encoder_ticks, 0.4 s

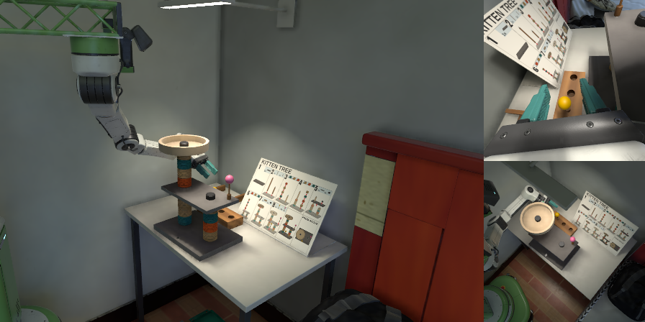R joints -78 47 74 44 -108 -76 -75, 807 281 943, 49 -68 -55, -81 -59 0, 56. Torso joints 594. Base. Camera 299 -1257 1541, 38 87 -31, 92 -39 4
1164,2586,2888,2552,821,1182,1196,56,594,0,0,2048

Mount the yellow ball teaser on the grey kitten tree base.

1096,2485,2872,2541,797,1304,1221,56,594,0,0,2048
